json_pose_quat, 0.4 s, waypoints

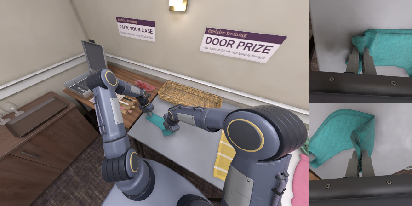R 386 128 898, 12 15 -98, -59 -79 -19, 5. L 459 314 819, 0 -31 -95, 1 -95 31, 6. Base. Camera 42 40 1518, 59 33 -74, 49 -87 0
{"right": {"position": [0.386, 0.128, 0.898], "rotation": [0.092, -0.944, 0.314, -0.032], "gripper": 0.005}, "left": {"position": [0.459, 0.314, 0.819], "rotation": [0.159, 0.987, 0.006, 0.001], "gripper": 0.006}, "base": [0.000, 0.000, 0.000]}

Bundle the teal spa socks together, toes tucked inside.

{"right": {"position": [0.424, 0.177, 0.866], "rotation": [0.127, -0.966, 0.216, -0.061], "gripper": 0.000}, "left": {"position": [0.459, 0.315, 0.819]}}
